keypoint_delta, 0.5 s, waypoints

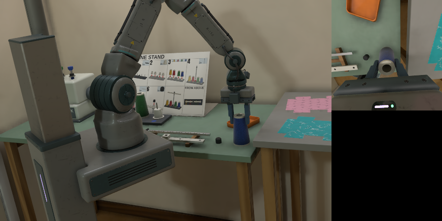R 200 505 1358, 1 100 0, 89 -1 -45, 45. Base. Camera 595, -4 30 95, 99 13 0

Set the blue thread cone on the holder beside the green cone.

R462467543511500497491500507 B500500501
